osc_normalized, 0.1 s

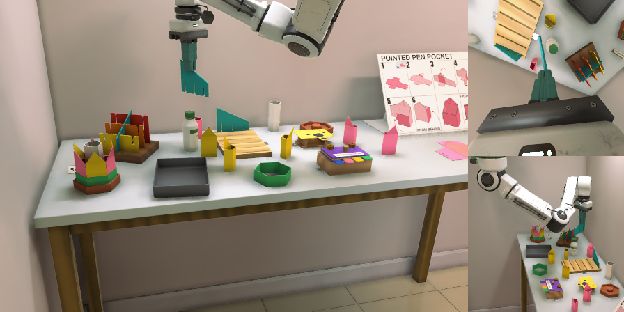R 831 -185 229, 0 0 -100, 1 100 0, 1. Base. Camera -3 646 443, 58 -72 -38, -77 -63 1

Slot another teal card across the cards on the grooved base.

[0.026, 0.052, 0.005, 0.000, 0.001, -0.116, 1.00, 0.000, 0.000, 0.000]
